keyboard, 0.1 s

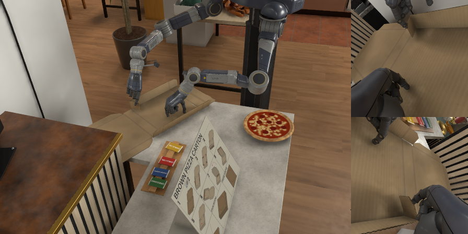R -268 1064 1534, -25 96 11, 5 13 -99, 50, tips 15 3 124, 15 92 125, 6 44 74, -10 40 66, -21 39 59. L -58 1101 1435, 7 100 -1, 98 -7 18, 48, tips 15 -3 125, 15 -89 126, 6 -44 74, -10 -41 66, -21 -39 60. Base. Camera 1121, -3 62 79, 100 5 0

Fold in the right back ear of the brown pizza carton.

R> d2 f2 w11 x1 L> z3
